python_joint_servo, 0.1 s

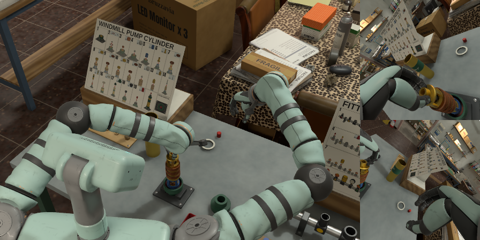R joints 79 82 -53 87 131 -82 8, 548 -330 321, 0 0 -100, 77 64 0, 33, tips 13 17 104, 20 62 106, 5 62 105. L joints 123 9 -98 79 118 -101 152, 465 -120 212, 0 0 -100, -89 -45 0, 13, tips 13 -27 104, 20 -53 105, 5 -52 105. Torso joints 261. Base. Camera -414 -245 1214, 72 8 -69, 10 -100 -1
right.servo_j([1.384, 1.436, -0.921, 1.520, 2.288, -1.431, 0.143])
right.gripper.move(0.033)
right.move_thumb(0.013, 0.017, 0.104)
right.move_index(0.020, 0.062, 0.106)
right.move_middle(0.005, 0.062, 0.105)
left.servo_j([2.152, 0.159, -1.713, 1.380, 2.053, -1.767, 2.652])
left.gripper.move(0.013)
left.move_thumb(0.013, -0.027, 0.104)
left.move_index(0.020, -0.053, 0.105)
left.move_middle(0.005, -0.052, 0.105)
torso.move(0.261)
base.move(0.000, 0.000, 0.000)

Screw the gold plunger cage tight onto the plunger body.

right.servo_j([1.386, 1.434, -0.922, 1.519, 2.287, -1.431, 0.145])
right.move_thumb(0.013, 0.016, 0.104)
left.servo_j([2.045, 0.303, -1.613, 1.575, 1.748, -1.603, 2.314])
left.gripper.move(0.000)
left.move_thumb(0.014, -0.039, 0.100)
left.move_index(0.019, -0.047, 0.103)
left.move_middle(0.005, -0.046, 0.103)
